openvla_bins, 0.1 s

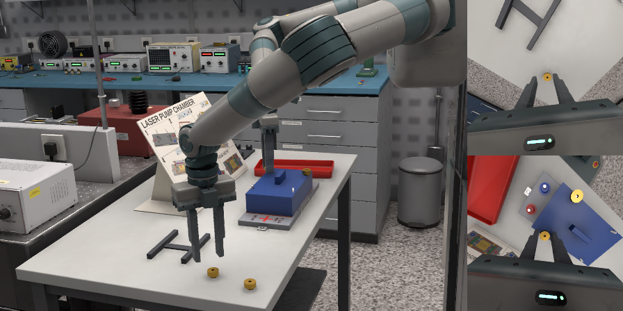R 101 33 1717, 5 95 30, 13 29 -95, 33. L -56 212 1280, 5 95 30, 92 -16 35, 42. Base. Camera 633, -5 -95 -29

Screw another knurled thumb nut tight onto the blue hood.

128 128 128 126 94 118 65 128 128 128 128 128 128 84 128 128 128
